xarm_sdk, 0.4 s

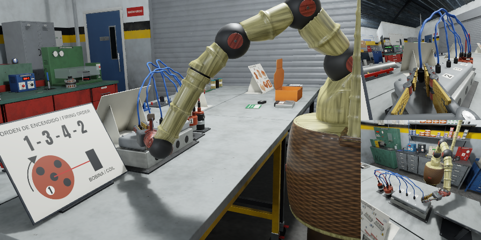R 762 167 157, 80 -60 2, -60 -80 -1, 18. Base. Camera -94 1177 480, 53 -82 -22, -84 -54 -4
arm.set_servo_cartesian([761.5, 167.0, 157.3, -18.5, -89.0, 162.0])
arm.set_gripper_position(114)
base.move(0.0, 0.0, 0.0)

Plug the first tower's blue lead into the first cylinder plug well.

arm.set_servo_cartesian([761.1, 165.2, 138.9, -22.6, -89.5, 166.0])
arm.set_gripper_position(63)
base.move(0.1, -0.1, 0.0)
